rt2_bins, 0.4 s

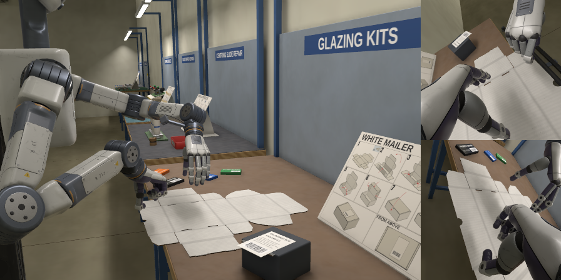R 317 -163 77, 7 6 -100, 76 64 9, 27, tips 16 17 107, 16 76 107, 6 43 74, -10 40 66, -21 39 60. L 465 -87 126, -17 -1 -99, 8 100 -2, 96, tips 15 12 123, 21 -106 124, 4 -106 125, -12 -107 122, -28 -104 102. Base. Camera 92 -1280 480, 35 92 -18, 93 -36 -3

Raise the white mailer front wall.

0 122 149 84 128 128 128 182 128 128 128 128 128 128 128 128 128 128 128 128 128 128 128 126 112 79 128 128 128 0 128 128 128 128 128 128 128 128 128 128 128 128 128 128 128 128 128 128
